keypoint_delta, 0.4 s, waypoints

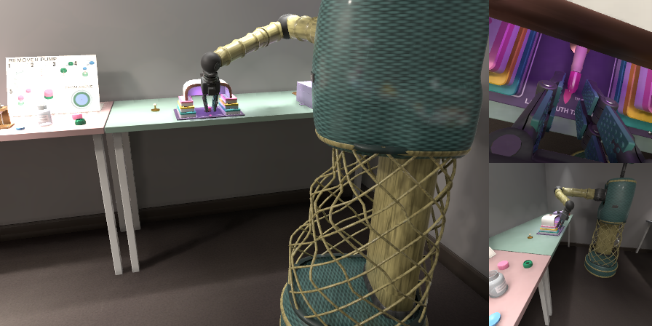R -165 380 1736, -9 89 44, 97 -1 23, 26. Base. Camera 1233, 0 36 93, 100 1 0

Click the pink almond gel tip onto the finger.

R515442437479500497519499506 B500500500
